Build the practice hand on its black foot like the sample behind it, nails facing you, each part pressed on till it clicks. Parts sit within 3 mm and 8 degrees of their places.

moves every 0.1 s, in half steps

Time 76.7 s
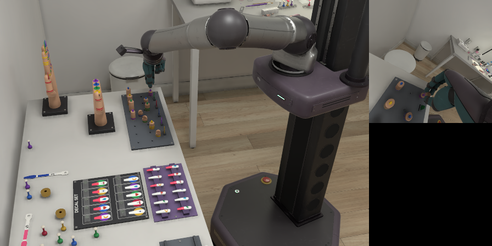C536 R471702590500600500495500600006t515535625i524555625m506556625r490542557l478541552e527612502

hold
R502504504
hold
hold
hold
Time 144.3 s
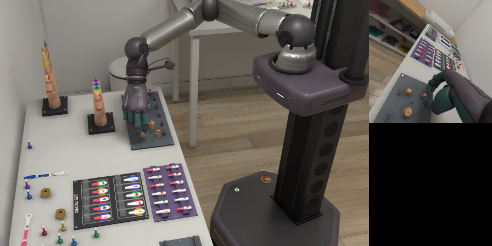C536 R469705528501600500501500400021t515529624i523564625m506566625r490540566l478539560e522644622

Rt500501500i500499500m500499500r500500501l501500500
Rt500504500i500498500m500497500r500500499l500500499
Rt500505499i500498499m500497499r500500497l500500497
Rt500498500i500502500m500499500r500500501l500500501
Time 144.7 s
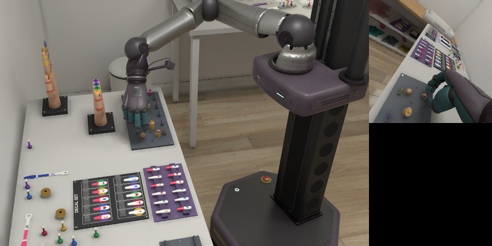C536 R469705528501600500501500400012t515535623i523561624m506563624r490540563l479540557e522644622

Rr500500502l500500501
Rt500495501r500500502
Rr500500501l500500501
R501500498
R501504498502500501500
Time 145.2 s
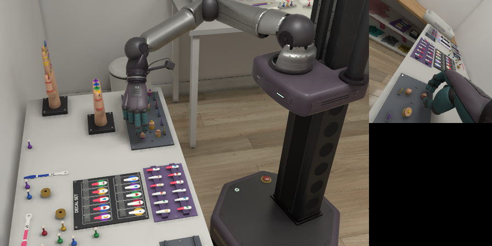C536 R469705528501600500501500400019t515529624i523564625m506564625r490540566l478539560e522644622

R501512496
R501518498
R501524498
R502524501
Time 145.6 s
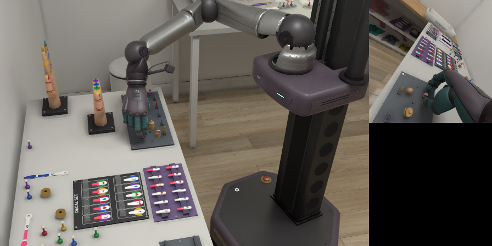C536 R469709527500600500501500400020t515529624i523564625m506564625r490540566l478539560e522645621

R503522500e502516501
R503516500e503516502
R503510500
hold
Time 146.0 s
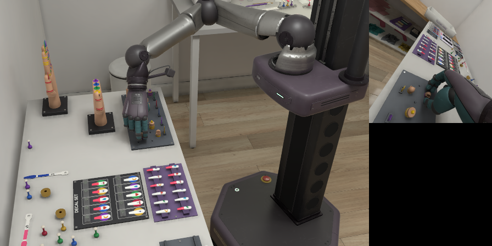C536 R469712527500600500501500400020t515529624i523564625m506564625r490540566l478539560e522647621

hold
hold
Rt500503500i500497500m500497500
Rt500505500i500496500m500496500
Ri500496500m500496500
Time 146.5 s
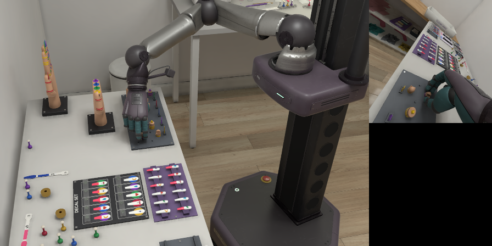C536 R469712527500600500501500400013t515533624i523561625m506561625r490540566l478539560e522647621

Rt500504500i500496500m500496500
Rt500504500i500496500m500496500
Rt500504500i500495500m500496500
Rt500499500i500495500m501500500
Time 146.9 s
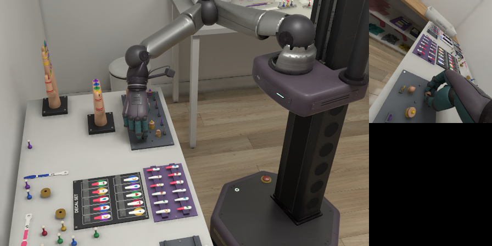C536 R469712527500600500501500400008t515535625i524557626m506558626r490540566l478539560e522647621

Rt500503499i500499499m500499499
Rt501508498i500499499m500497499r500500498l500500499
Rt501511497i499499499m500496498r500500497l501500497
Rt501509497i499497499
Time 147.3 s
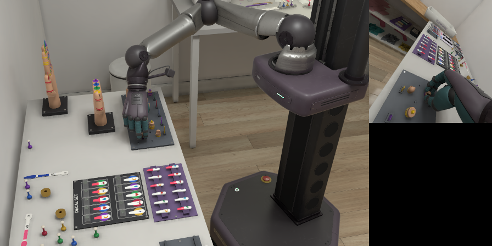C536 R469712527500600500501500400006t515536624i524558625m506558625r490540564l479539558e522647621

Ri499495499m500495498r500500497l501501497
Rr500500497l501500498
Ri499495498r500500497l500500498
Rt500508498r500500497l500500498
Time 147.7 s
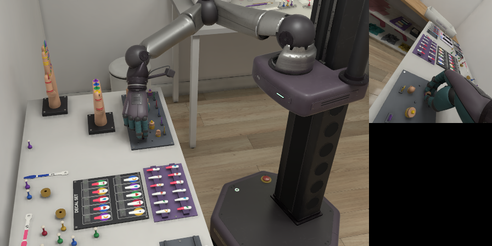C536 R469712527500600500501500400006t515536624i524557625m506557625r490540561l479540555e522647621

hold
Rr500501497l500501498
R501496498t501509497l500501498
R501492498l500501498
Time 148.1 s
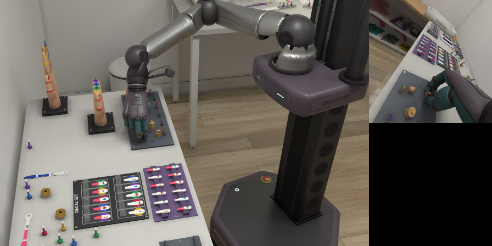C536 R469711527500600500501500400006t515536624i524557625m506557625r491541558l479541553e522647621

R501486498t501510497r499501498l500501498
R502482501
R503474502r499501499
R502466507500504500500r500502499
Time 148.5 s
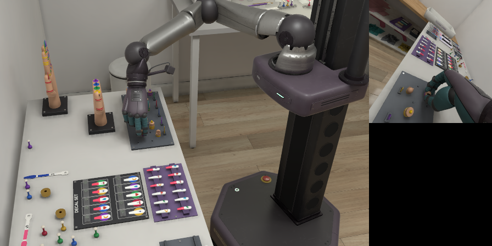C536 R469708528500600500501500400006t516536624i524557625m506557625r490542556l478542551e522645621

R504460518500512500500m499494497
R503462540500524500500t501510497e534474535
R503470560499538502500
R503480580499548502500i499495499m500495498
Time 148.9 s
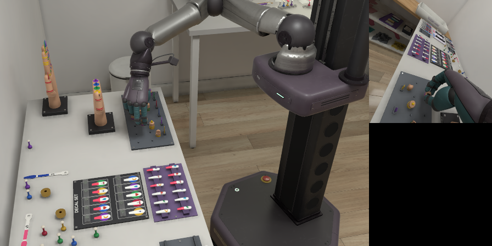C536 R469702535500600500485500401006t516536624i524557625m506557625r490543556l478542551e527641626

R505486591500556500500
R506490596500558500500i499494498e583458556
R506492596500560500500
R506492596500560500500
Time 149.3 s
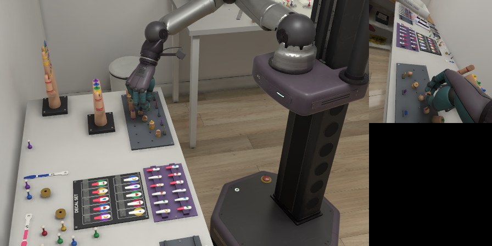C536 R470701552500600500452500412005t516536624i524557625m506557625r490543556l478542551e541633636

R505494598500560500500t500508498i499496499
R505492598500560500500t500507498m500496498e575438523
R505492598500560500500e570442517
R506492596500560500500e564436507
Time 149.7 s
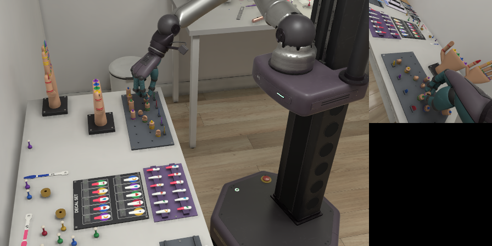C536 R470700569500600500424500435006t516536624i524557626m506557625r490543556l478542551e554623641

R504492595500558500500e556434502
R506494594500558500500e548438496
R505498588500554500500e538448493
R504506575500548500500
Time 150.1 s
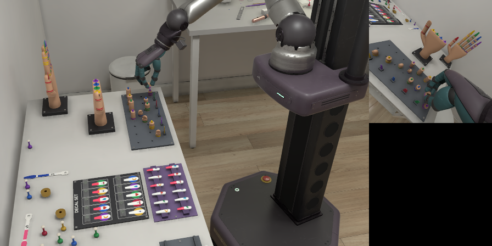C536 R471699585500600500406500465006t515536624i524557626m506557625r490543556l478542551e563612641

R504516558500536500500
R501524536500522500500
R501526518501512498500
R501518506
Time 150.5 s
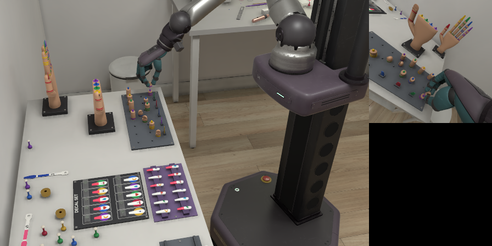C536 R471703591501600500403500478006t515536624i524557626m506557625r490543556l478542551e565610641

hold
hold
hold
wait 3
R500500497
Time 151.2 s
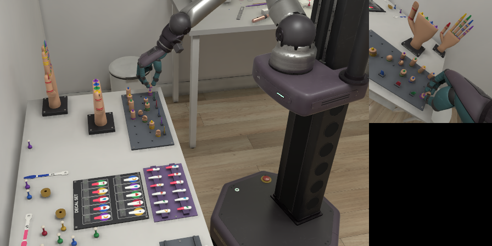C536 R471704591501600500402501478006t515536624i524557626m506557625r490543556l478542551e564610641

R497502498
R497506498
R498510499
R501510498
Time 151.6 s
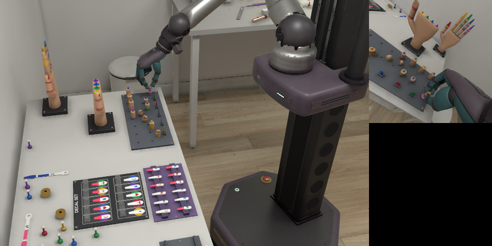C536 R470705591501600500402501478006t515536624i524557626m506557625r490543556l478542551e563611641

R503510500
hold
Rt500509497i499495498
Rt500510497
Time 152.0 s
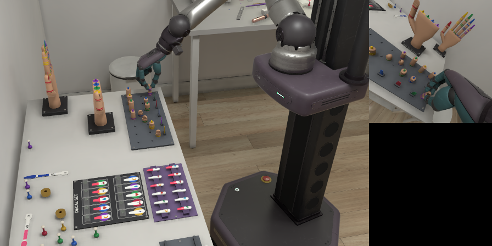C536 R470706591501600500402500478006t515536624i524557625m506557625r490543556l478542551e563612641

Rt500511496i499494497m500495498
Ri499494498
Rt501511497
R503506500498500506500t501516494i498492497m499492497r500500501
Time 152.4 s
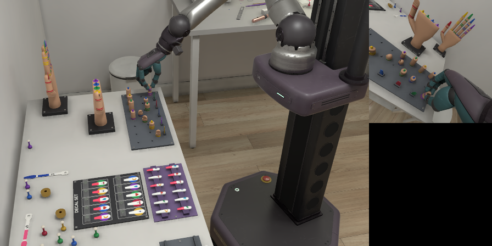C536 R470706591500600500402500478005t515536624i524556625m506557625r490543556l478542551e563612641

R507512500498500516500t502521492i498489496m499490496
R510516500499500519500
R510520500t502521492r500500499
R506522499
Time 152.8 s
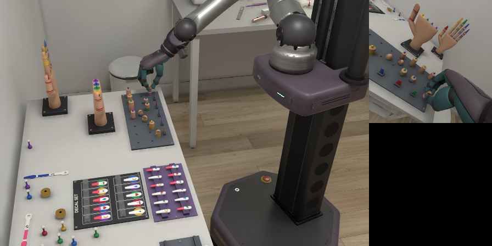C536 R471707591491600499403491478003t515538624i524556625m505557625r490543556l478542551e567617644

hold
R503520500
hold
hold
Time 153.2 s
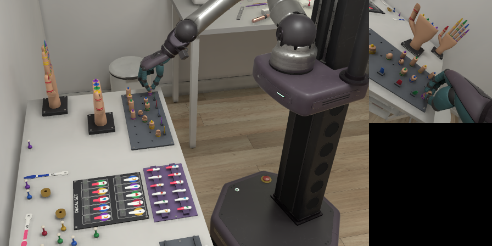C536 R471707591491600499403491478003t516538624i524555625m505557625r490543556l478542551e568619644

hold
R501510498
R501504498
R500500497
R500500497
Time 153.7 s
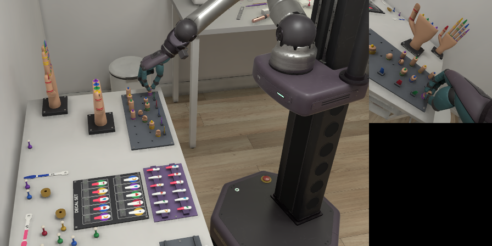C536 R471707591491600499403491478003t515538624i525555625m505557625r490543556l478542551e568618644

R500500497
hold
hold
R500500500
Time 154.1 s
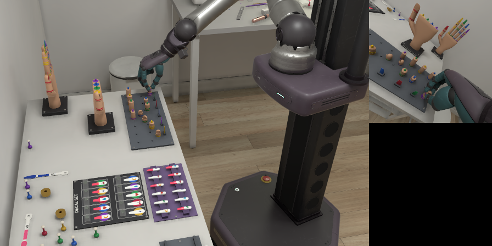C536 R471707591491600499403491478003t516539624i525556625m505557625r490543556l478542551e568617644

R500498500t501516494i497492497m500491496
R501496498t501514495i497493497m500492496
R501494498t501512495i498493497
R501492498t500507498i499495498m501495498
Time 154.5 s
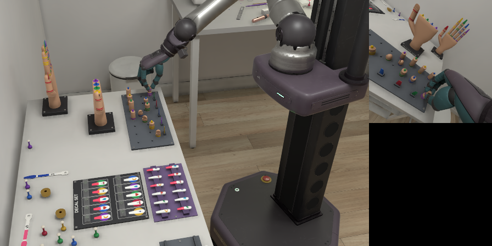C536 R471706591492600499403492478004t516538624i524557625m505557625r490543556l478542551e567617644

R501492498m501496498
R501494498t500507498i499496498
hold
hold
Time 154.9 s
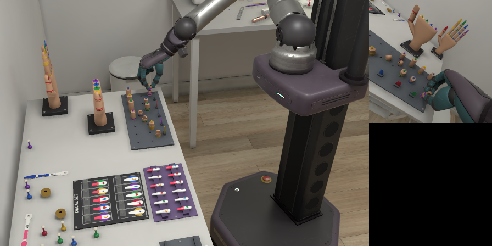C536 R471705591492600499403492478005t516537624i524557625m506558625r490543556l478542551e568616643

hold
hold
R495498496504500501500
R489498492508502499500
R481498489511502498500
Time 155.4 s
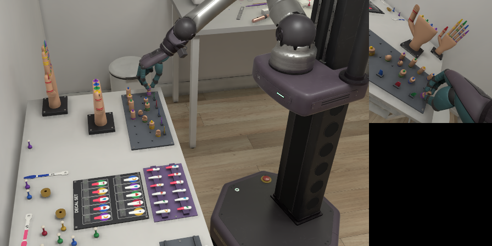C536 R470705591492600501403492478005t516537624i524557625m506558625r490543556l478542551e566616643

R481500489511502498500t501509497m500495498
R487502491
R495506496504500501500
R500506497t500509497i498495499
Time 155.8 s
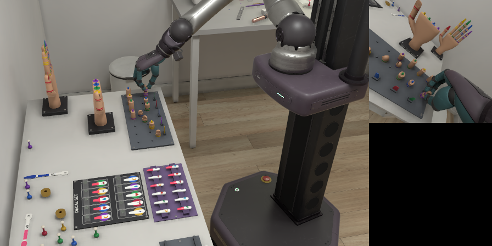C536 R468706590492600506403494478005t516538624i525557625m506558625r490543556l478542551e562616642

R503506500
R501504498
Rt500510497m500494498
Ri499494498
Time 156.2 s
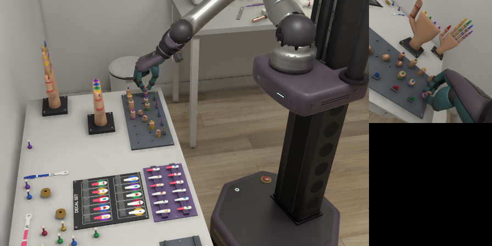C536 R467706590492599506403494478005t516538624i524557626m506558625r490543556l478542551e562617642

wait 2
Rt500505499i499497499m500497499
Rt500500499i499500500m500500499
Rt500498500i500503500m500502500
Rt500496500i500505500m500504500
Rt500496500m500504500
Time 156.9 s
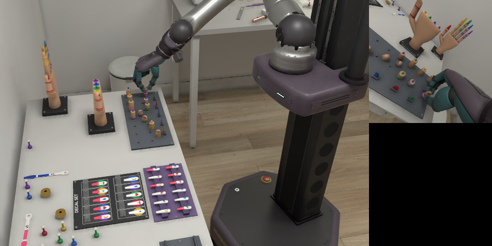C536 R467707590492599506403494478010t516535624i524560626m506560625r490543556l478542551e562618642

Rm500503500
Ri500502500r500499504l500499503
hold
Rt499499501i499500500r500498507l501498506
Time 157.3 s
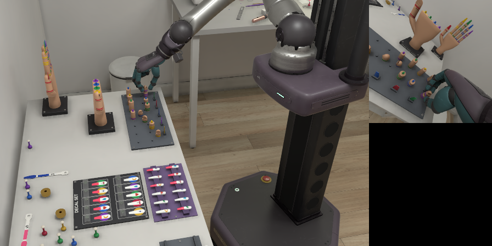C536 R467707590492600506403494478015t516532624i524563626m506562625r490542559l478541553e562618642

hold
Rr499501503l500500503
Rr500500502l500500502
Rr500500502l500500502
hold
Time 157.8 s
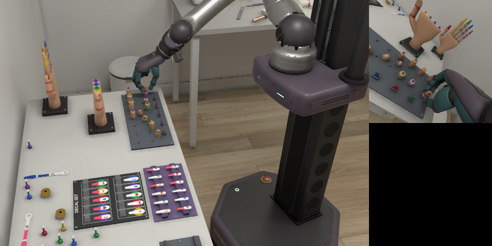C536 R467707590492599506403494478016t515531625i523562626m506562625r490541565l478539559e562618642

hold
R500498500496502495500r500499501
R497496500494504491500
R496494502491506488500
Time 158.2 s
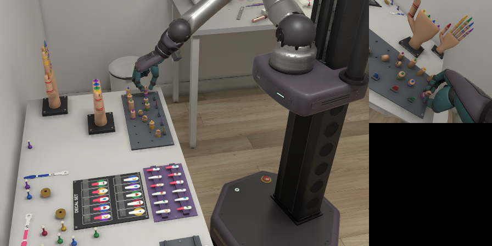C536 R467706590496600504402497480016t515531625i523562626m506562625r490540566l479539559e561616642

R494492501491506488500
hold
R498496499496502495500
hold
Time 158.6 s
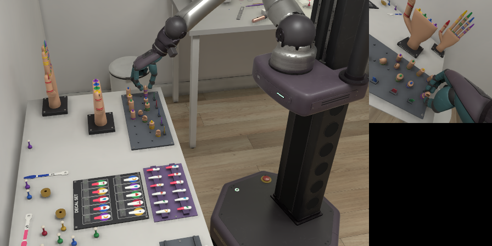C536 R467706590500600500402500482016t515531625i523562626m506562625r490540566l479539559e559613640

hold
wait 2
R503498500t500507500i500494500m500495500
hold
Rt500507500i500494500m500495500
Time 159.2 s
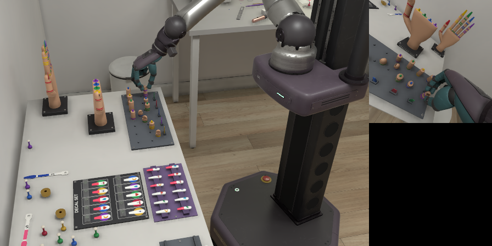C536 R467706590501600500402501482009t515535625i524559626m506559626r490540566l479539559e559613640

Rt500502499i500498499m500494499
Rt500504498i500497499m500499499
Rt501509497i499495498m500498498r500500499
Rt501514496i499494498m500497498r500500497l500500497
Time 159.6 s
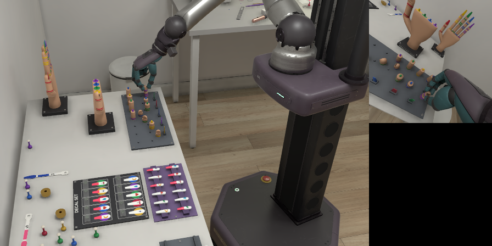C536 R467706590501600500402501482007t515536625i524558626m506558625r490540566l479539559e559613640

Rt501511497l501500497
Rr500500497
Rm500495498r500500497l501501498
Rl500500498
Rt502509497r500500497l500500498
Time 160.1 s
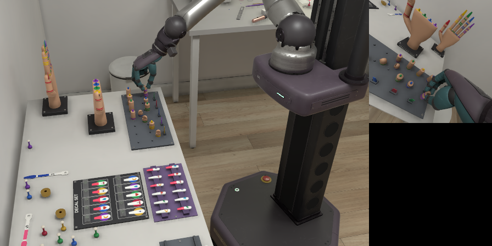C536 R467706590501600500402501482005t514537625i524557626m507558625r490540561l479540555e559613640

Rr500500497l500500498
hold
hold
R501506498t502511497i498493498r500501499l500501499
